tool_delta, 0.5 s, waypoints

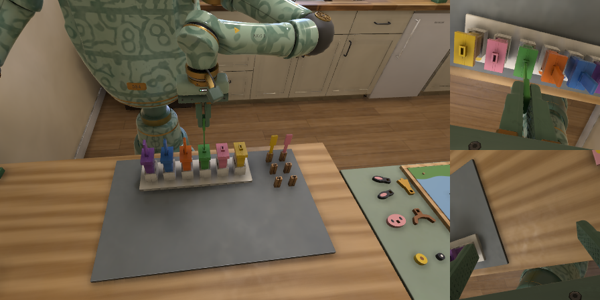R -535 381 415, 38 88 -29, -92 39 -1, 110. L -38 409 493, 0 100 0, -99 0 -13, 6. Base. Camera 626, 3 72 70, 100 -4 0

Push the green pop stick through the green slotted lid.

L500500524500500500494 B500500500
